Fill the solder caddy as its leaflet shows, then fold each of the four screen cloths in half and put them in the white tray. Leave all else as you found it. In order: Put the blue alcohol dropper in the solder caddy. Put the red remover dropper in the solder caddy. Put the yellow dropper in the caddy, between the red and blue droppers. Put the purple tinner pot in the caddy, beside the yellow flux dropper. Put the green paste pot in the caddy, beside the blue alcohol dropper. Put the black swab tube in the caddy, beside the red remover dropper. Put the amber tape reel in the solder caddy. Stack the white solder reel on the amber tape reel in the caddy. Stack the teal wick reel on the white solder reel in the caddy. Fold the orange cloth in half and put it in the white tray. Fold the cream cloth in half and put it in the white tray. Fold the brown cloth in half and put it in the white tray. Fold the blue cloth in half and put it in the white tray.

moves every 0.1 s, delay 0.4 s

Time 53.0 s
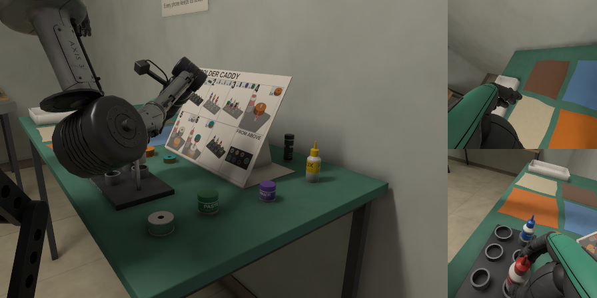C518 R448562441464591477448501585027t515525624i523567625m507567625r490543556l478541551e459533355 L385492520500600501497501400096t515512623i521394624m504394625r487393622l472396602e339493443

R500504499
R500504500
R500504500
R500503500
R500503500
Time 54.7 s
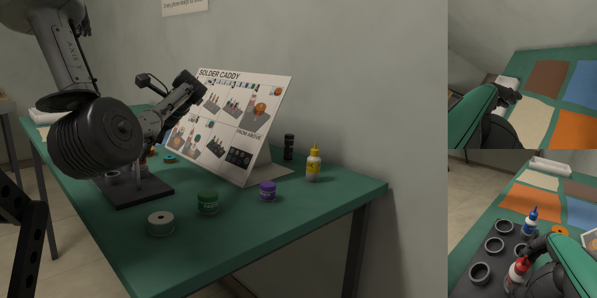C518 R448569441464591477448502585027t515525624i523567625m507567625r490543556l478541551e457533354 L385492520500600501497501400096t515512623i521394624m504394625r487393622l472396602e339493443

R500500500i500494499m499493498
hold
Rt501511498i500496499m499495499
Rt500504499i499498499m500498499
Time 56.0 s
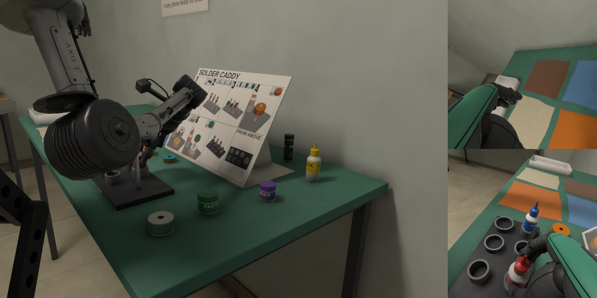C518 R448571441464591477448501585034t515522624i523571625m507570626r490543556l478541551e456534354 L385492520500600501497501400096t515512623i521394624m504394625r487393622l472396602e339493443

Rr500500502l501499504
Rr500500502l500500502
R501497500r500500502l500500501
R502493501r500500502
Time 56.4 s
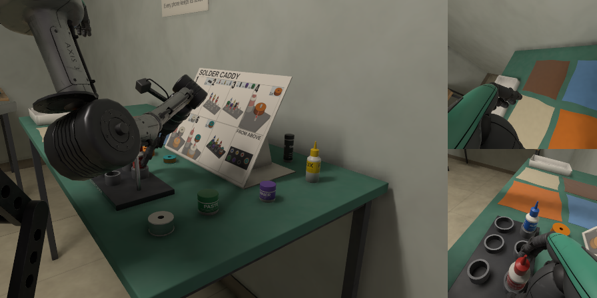C518 R448571441464591477448501585054t515512624i523581625m507582626r490540561l478540555e456534354 L385492520500600501497501400096t515512623i521394624m504394625r487393622l472396602e339493443

R503488503r500500502
R506482504
R510476506
R514472507
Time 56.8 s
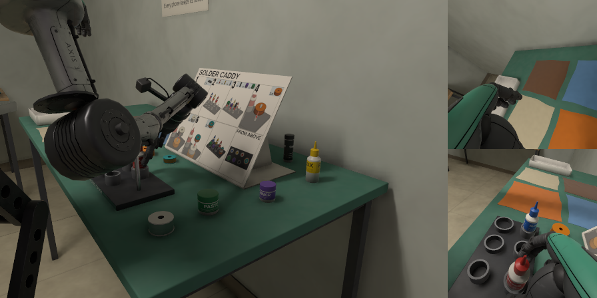C518 R449570441464591477448502585056t515511624i523582625m507582626r490540564l479539559e457534354 L385492520500600501497501400096t515512623i521394624m504394625r487393622l472396602e339493443

R518470507501501499500
R523471506502502498500
R528475503503503498500
R532480499503504497500
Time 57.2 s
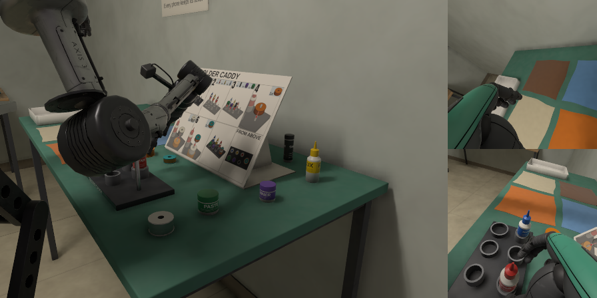C518 R453560444464591477448501585056t515511624i523582625m507582626r490540566l479539559e461533358 L385492520500600501497501400096t515512623i521394624m504394625r487393622l472396602e339493443

R534487493502505496500
R534493487502506497500e502497492
R533496481502506497500
R532497478501505497500
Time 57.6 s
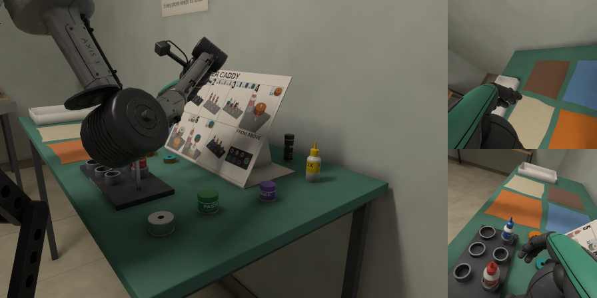C518 R464550445467593482452500588056t515511624i523582625m507582626r490540566l479539559e466531360 L385492520500600501497501400096t515512623i521394624m504394625r487393622l472396602e339493443

R531498476500505497500
R531498476501506497500
R530498475501506497500
R530499475500505497500
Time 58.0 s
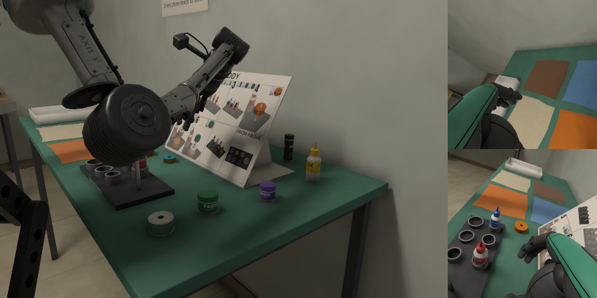C518 R479547438470595488460499591056t515511624i523582625m507582626r490540566l479539559e467529355 L385492520500600501497501400096t515512623i521394624m504394625r487393622l472396602e339493443

R530499475500505497500
R530499476500506497500e506488481
R530499476500507497500e506487481
R532499476500506497500e504491487
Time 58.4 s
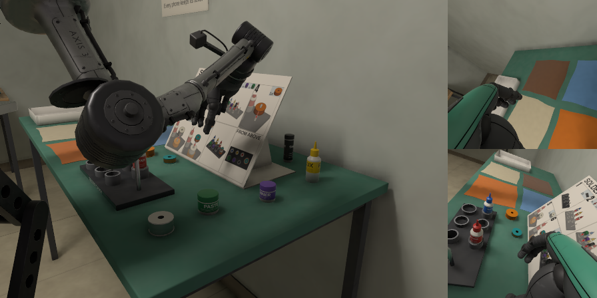C518 R492546427473596491468499595056t515511624i523582625m507582626r490540566l479539559e466527349 L385492520500600501497501400096t515512623i521394624m504394625r487393622l472396602e339493443

R533499478501507496500
R533499482501508496500
R534500488501508495500
R536500494500509494500
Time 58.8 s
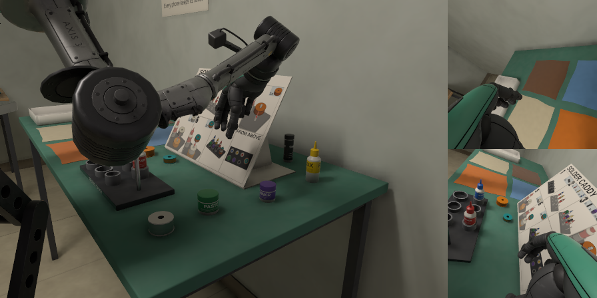C518 R505546417476597494476500597056t515511624i523582625m507582626r490540566l479539559e468523342 L385492520500600501497501400096t515512623i521394624m504394625r487393622l472396602e339493443

R537500502500509493500
R536500509500509493500
R536501514500508493500
R535502517500508493500
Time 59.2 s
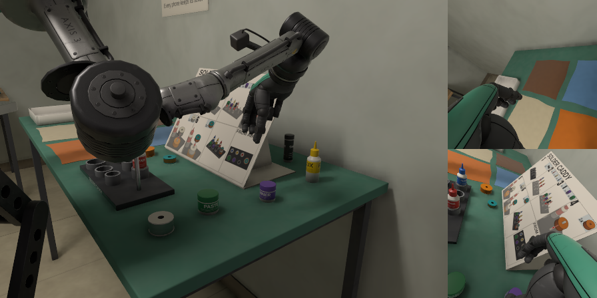C518 R521546411483598499489499599056t515511624i523582625m507582626r490540566l479539559e470522342 L385492520500600501497501400096t515512623i521394624m504394625r487393622l472396602e339493443

R534502518500508493500
R533502519500507493500
R533503520500506495500
R532504522500505496500
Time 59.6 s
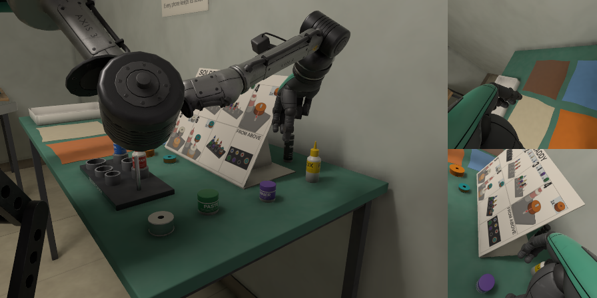C518 R537547416492600500501500600056t515511624i523582625m507582626r490540566l479539559e477519347 L385492520500600501497501400096t515512623i521394624m504394625r487393622l472396602e339493443

R527505527500504497500
R521508532500503498500
R514511534501503499500
R509514534
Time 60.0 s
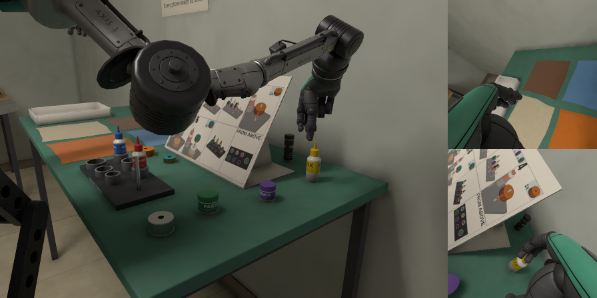C518 R550548423498600500509500600056t515511624i523582625m507582626r490540566l479539559e482517353 L385492520500600501497501400096t515512623i521394624m504394625r487393622l472396602e339493443

R504522525
R502528514500501499500
R500528507
R499523503
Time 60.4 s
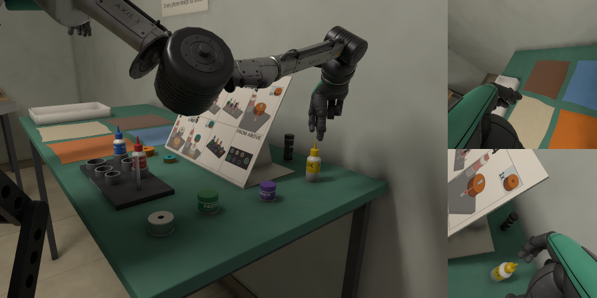C518 R558553438499600500514500599056t515511624i523582625m507582626r490540566l479539559e490511366 L385492520500600501497501400096t515512623i521394624m504394625r487393622l472396602e339493443

R499516501
R499509501
R500503501
hold
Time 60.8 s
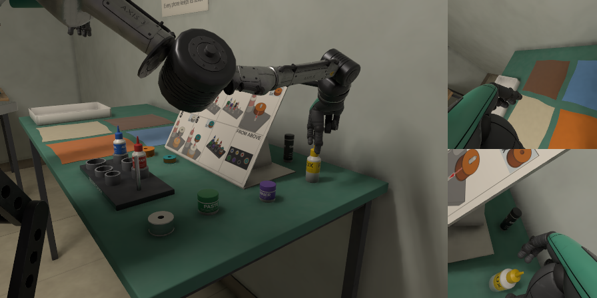C518 R559564441500600500515500599056t515511624i523582625m507582626r490540566l479539559e489513371 L385492520500600501497501400096t515512623i521394624m504394625r487393622l472396602e339493443

hold
hold
hold
R500501500t500505500i500495500m500495500
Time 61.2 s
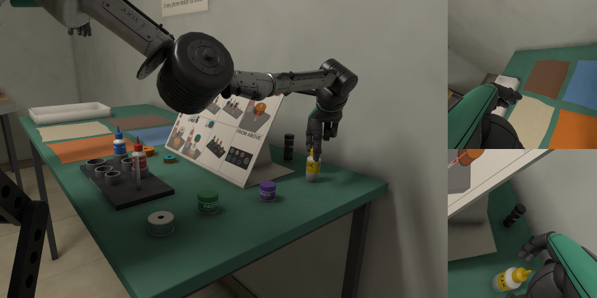C518 R559567442500600500515500599056t515511624i523582625m507582626r490540566l479539559e489513372 L385492520500600501497501400096t515512623i521394624m504394625r487393622l472396602e339493443

R500504500i500498500m500497499
R500508500t500502500m500498500
R500511499t500501500i500499500m500499500
R501512500t500506500i500496500m500496500r500500499l500500499
R501511500t500501500i500499500m500499500r500500501l500499500
R501508500t500507499i500497500m500496499r500500499l500500499
R500506500t499499500i501500500m500501500r500500501l500500501
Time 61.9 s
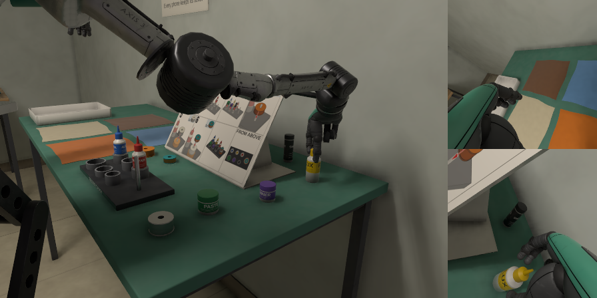C518 R559569442500600500515500599050t515515624i523580625m507579625r490540566l479539559e489513372 L385492520500600501497501400096t515512623i521394624m504394625r487393622l472396602e339493443

hold
Ri500501500
Rt500502500i500497500m500497500
Rt500505500i500495500m500495500l501500500
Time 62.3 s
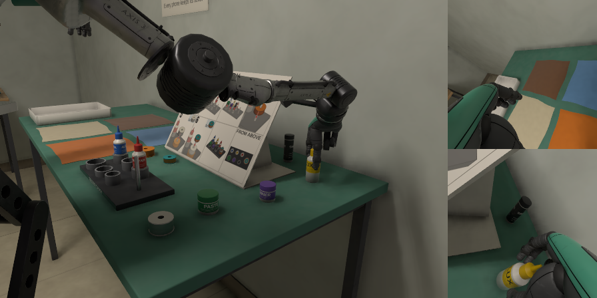C518 R559574441500600500515500599042t516519624i523577625m507576625r490540566l478539559e489514375 L385492520500600501497501400096t515512623i521394624m504394625r487393622l472396602e339493443

Ri500495500
Rt500504500i500495500m500495500
Rt500504500i500495500m500495500
Rt500504500i500495500m500495500
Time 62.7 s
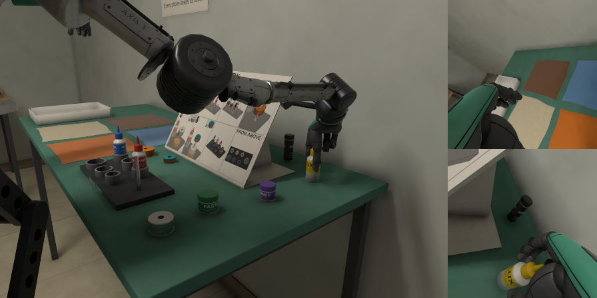C518 R559574441500600500515500599042t515518624i524575625m507576625r490540566l478539560e489514375 L385492520500600501497501400096t515512623i521394624m504394625r487393622l472396602e339493443

Rt500504500i500495500m500495500
Rt500499500i499500500m500495500
Rt500502500i499499500m500499500
Rt501508498i499497499m500498499r500500499l500500499
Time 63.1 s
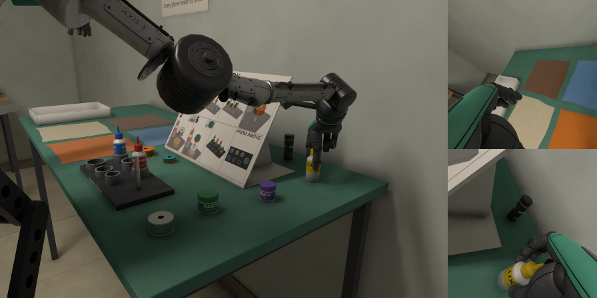C518 R559574441500600500515500599030t515524625i524569625m507569625r490540566l479539560e489514375 L385492520500600501497501400096t515512623i521394624m504394625r487393622l472396602e339493443

Rt501514497i500494498m500497498r500500497l500500497
Rt501512497
Ri499494499m499495499r500500497l501500497
Rm499495499r500500497l501501498
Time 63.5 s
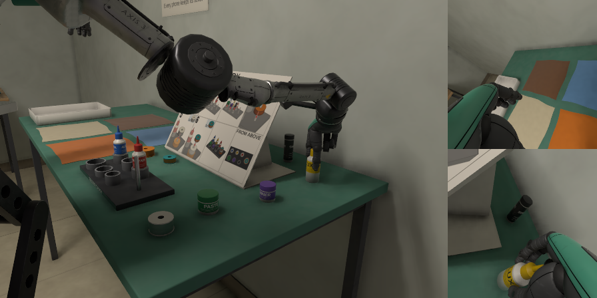C518 R559574442500600500515500599030t515523625i523568626m507567626r490540566l479539560e489514375 L385492520500600501497501400096t515512623i521394624m504394625r487393622l472396602e339493443

Rt501511498i499493499r500500497l501501498
Rm500495498r500500497l500500498
Rr500500497l500500498
Rt501512497l500500498
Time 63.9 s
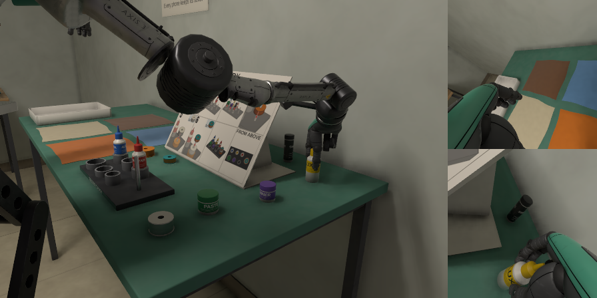C518 R559574441500600500515500599027t515525624i524568625m506567625r490540563l479539556e489514375 L385492520500600501497501400096t515512623i521394624m504394625r487393622l472396602e339493443

R500496500t501513497r500501497l500501498
R500492499i499493498l500501498
R500484499m500495498
R499477497t501513497r499501499l500501499
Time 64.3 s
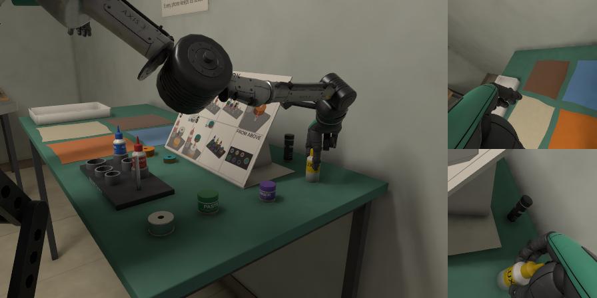C518 R559574441500600500515500599027t515525624i524567626m506566625r491540559l479540553e489514375 L385492520500600501497501400096t515512623i521394624m504394625r487393622l472396602e339493443

R498470493500499500500
R496467487
R492470476500497500500t502515496i499492498m500494498r500502499
R487478466500496500500
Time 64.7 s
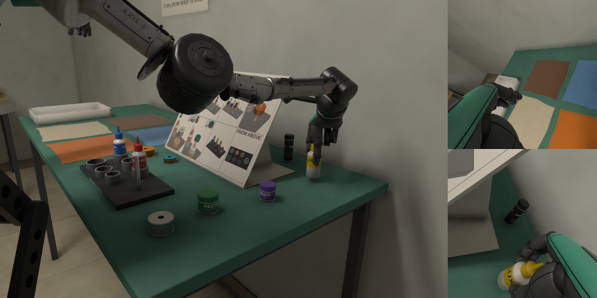C518 R559568441500600500515500599027t515525624i524567625m506566625r490541557l479541551e489513372 L385492520500600501497501400096t515512623i521394624m504394625r487393622l472396602e339493443

R483484462500495501500
R479486462500494501500
R474487466499492501500
R469488471499490501500
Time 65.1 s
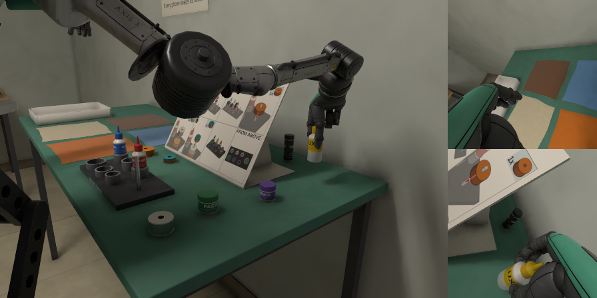C518 R556556432501600500511500599027t515525624i524567625m506566625r490543556l478542551e487514361 L385492520500600501497501400096t515512623i521394624m504394625r487393622l472396602e339493443

R464488478500488501500
R459488485500487501500
R456489491500486501500
R455491495500485501500
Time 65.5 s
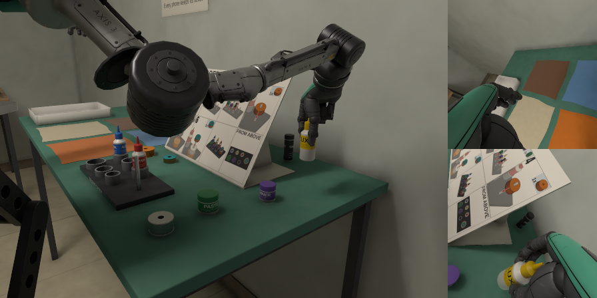C518 R547550419501600500502500600027t515525624i524567625m506566625r490543556l478542551e482517352 L385492520500600501497501400096t515512623i521394624m504394625r487393622l472396602e339493443

R455492498499483501500
R455493501499483501500e490500488
R455494504500483501500
R455495507500482501500
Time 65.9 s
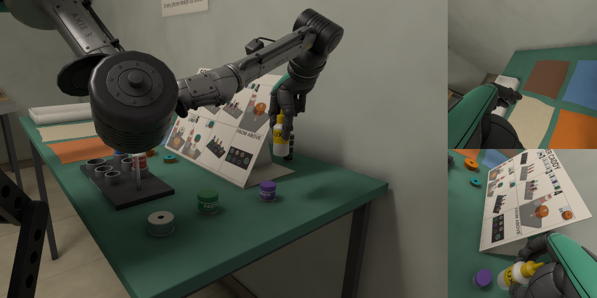C518 R527545413501600501480500598027t515525624i524567625m506566625r490543556l478542551e472520342 L385492520500600501497501400096t515512623i521394624m504394625r487393622l472396602e339493443

R457497510500482501500
R460498513500483501500
R461499518500483501500
R462500522500482501500
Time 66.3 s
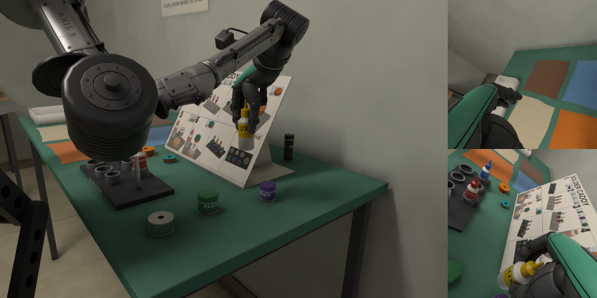C518 R509542415501600500456501590027t515525624i524567625m506566625r490543556l478542551e468520338 L385492520500600501497501400096t515512623i521394624m504394625r487393622l472396602e339493443

R463500524500483501500
R463500526501484501500
R464500528501484501500
R464500528500484500500
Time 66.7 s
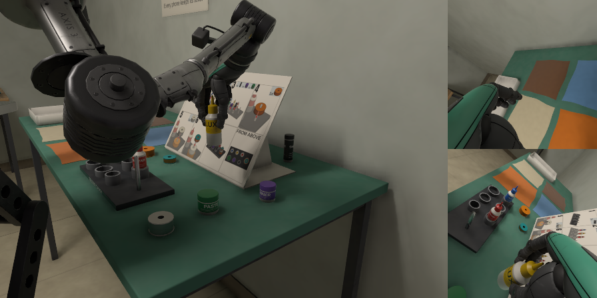C518 R492542422501600500435501576027t515525624i524567625m506566625r490543556l478542551e469521340 L385492520500600501497501400096t515512623i521394624m504394625r487393622l472396602e339493443

R465500528500485500500
R465500528501485501500
R464501527501486501500
R462502525501486500500i498491498
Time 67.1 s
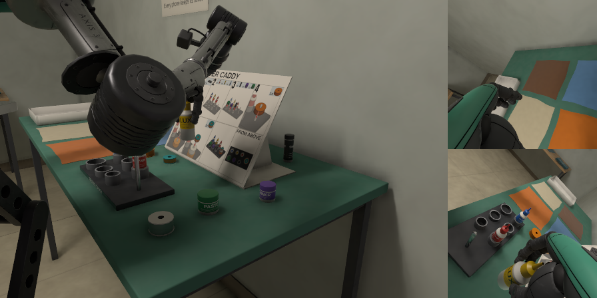C518 R478542432501600500420501560027t515525624i524567625m506566625r490543556l478542551e474521345 L385492520500600501497501400096t515512623i521394624m504394625r487393622l472396602e339493443

R461503522501486501500
R460506520501486501500
R460510518501487501500
R462515516501488502500
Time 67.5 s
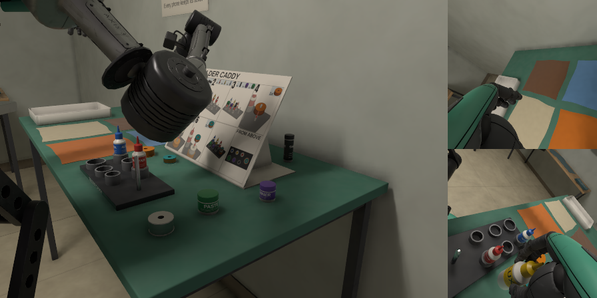C518 R461543445501600500408501539027t515525624i524567625m506566625r490543556l478542551e482519361 L385492520500600501497501400096t515512623i521394624m504394625r487393622l472396602e339493443

R469522510501492502500
R478528504501496501500
R487528500
R494524498
